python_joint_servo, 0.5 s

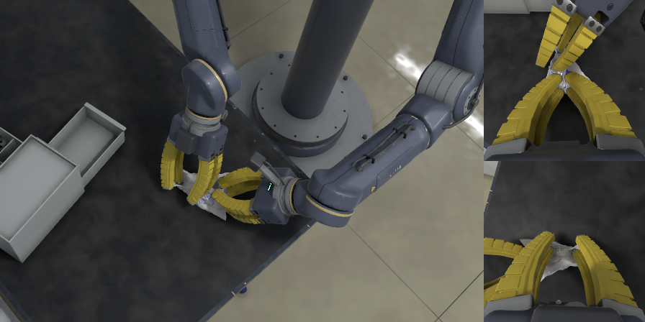R joints 56 -3 -74 56 54 -68 73, 732 140 21, 46 24 -85, 17 -97 -18, 36. L joints 30 20 -14 71 95 -89 140, 686 195 24, 28 -71 -64, -93 -37 1, 4. Camera 1103 449 1115, -40 -22 -89, -68 73 12
right.servo_j([0.977, -0.049, -1.285, 0.986, 0.934, -1.180, 1.275])
right.gripper.move(0.036)
left.servo_j([0.518, 0.349, -0.236, 1.235, 1.660, -1.547, 2.440])
left.gripper.move(0.004)

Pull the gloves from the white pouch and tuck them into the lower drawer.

right.servo_j([0.976, -0.042, -1.284, 0.988, 0.934, -1.178, 1.271])
left.gripper.move(0.000)
